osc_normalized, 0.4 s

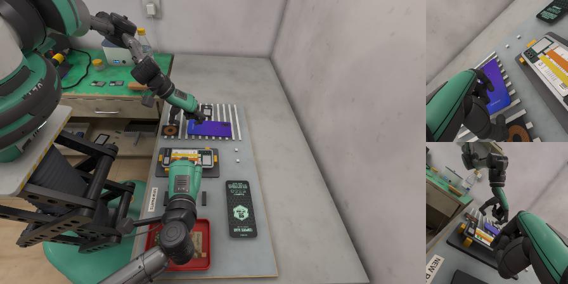R 405 -35 68, -1 64 -77, 1 77 64, 0, tips 21 44 80, 17 48 125, 6 44 74, -10 40 66, -22 39 60. L 409 159 55, 1 2 -100, -100 -1 -1, 30, tips 16 -16 107, 16 -78 108, 6 -44 74, -10 -40 66, -22 -39 59. Base. Camera 457 -335 538, 6 65 -75, 100 -2 6

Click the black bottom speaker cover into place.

[-0.250, 0.318, -0.040, 0.000, 0.000, 0.000, 1.00, 0.000, 0.000, 0.000, 0.000, 0.000, 0.000, 0.000, 0.000, 0.000, 0.000, 0.000, 0.000, 0.000, 0.000, 0.000, 0.232, 0.469, -0.003, -0.018, 0.010, 0.011, 0.36, 0.000, 0.000, 0.000, 0.000, 0.000, 0.000, 0.000, 0.000, 0.000, 0.000, 0.000, 0.000, 0.000, 0.000, 0.000, 0.000, 0.000, 0.000]
